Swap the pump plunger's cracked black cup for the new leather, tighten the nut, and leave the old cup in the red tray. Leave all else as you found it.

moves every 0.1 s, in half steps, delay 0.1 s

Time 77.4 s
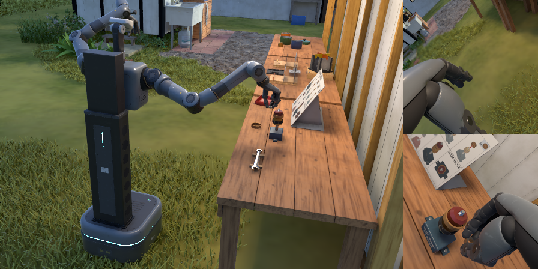C524 R587671727501600500596500528008t516533623i524556624m506561624r486543557e488669718 L384618924501600500469500405096t517513622i529394623m506393625r482393621e306623871

R438558452502530501500t501510497
R455582462501532503500
R466596471499530502500
R470598476500528500500
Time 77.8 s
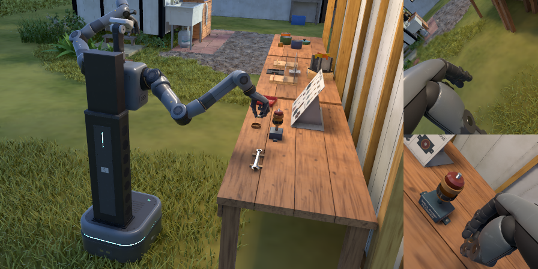C524 R574683717500600500600500505008t516534623i524556625m506561624r486543557e474683713 L384618924501600500469500405096t517513622i529394623m506393625r482393621e306623871

R475592483500524500500
R482584487500518500500
R491576492
R498568496
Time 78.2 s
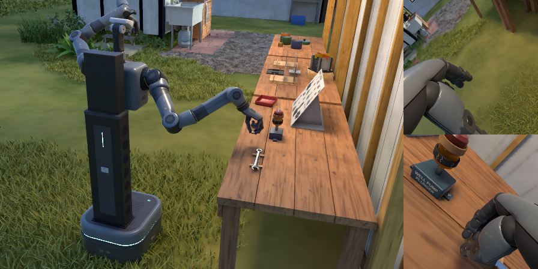C524 R568703713501600500599499486008t517534623i524556625m506561624r486543557e463695714 L384618924501600500469500405096t517513622i529394623m506393625r482393621e306623871

R499550497
R498534499
R500516500
hold
